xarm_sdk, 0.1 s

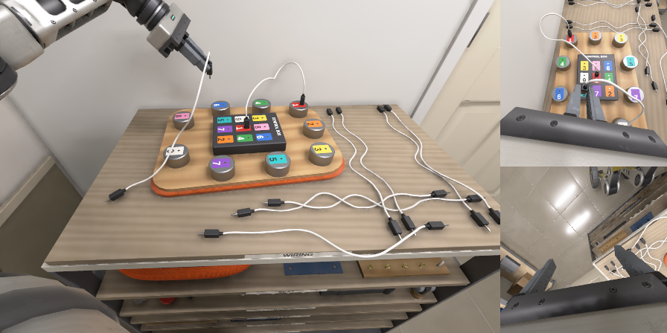R 343 -381 292, 0 0 -100, 0 100 0, 110. L 568 377 226, 37 -52 -77, -91 -38 -18, 12. Base. Head 26 43. Camera 114 36 424, 65 32 -69, 44 -90 0
right.set_servo_cartesian([342.6, -380.9, 292.0, 180.0, 0.0, 179.9])
right.set_gripper_position(850)
left.set_servo_cartesian([568.4, 377.3, 226.5, -167.1, -38.1, -75.2])
left.set_gripper_position(92)
base.move(0.0, 0.0, 0.0)
head.move(26.0, 43.5)

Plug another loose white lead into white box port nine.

right.set_servo_cartesian([342.6, -380.9, 292.0, 180.0, 0.0, 180.0])
left.set_servo_cartesian([570.0, 346.8, 224.9, -176.4, -42.7, -65.6])
left.set_gripper_position(0)
base.move(-0.1, 0.0, 0.0)
